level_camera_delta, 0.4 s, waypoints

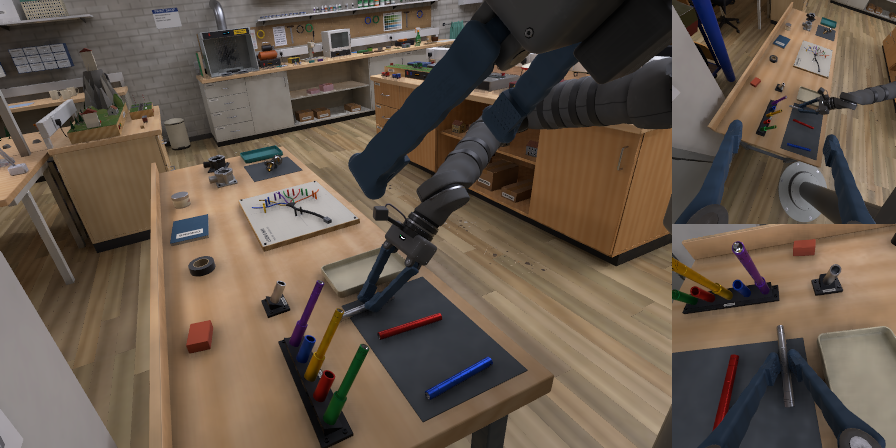R 15 503 614, -63 72 -30, -43 0 90, 13. L 71 95 291, -35 73 59, 84 -4 54, 124. Camera 524, -5 47 88, 99 10 0

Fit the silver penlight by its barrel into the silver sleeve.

R490450503510496495487 L500500500
